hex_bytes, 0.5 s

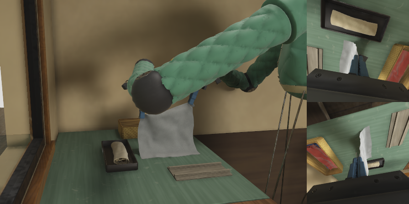R 175 241 1328, -34 94 -8, 23 0 -97, 2. L -49 294 1266, -5 100 -1, -23 0 97, 3. Base. Camera 467, 0 18 98, 100 -1 0

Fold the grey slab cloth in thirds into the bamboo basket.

91859AAEB8078FC7FDF797C39D2A6C800800800F72800800800
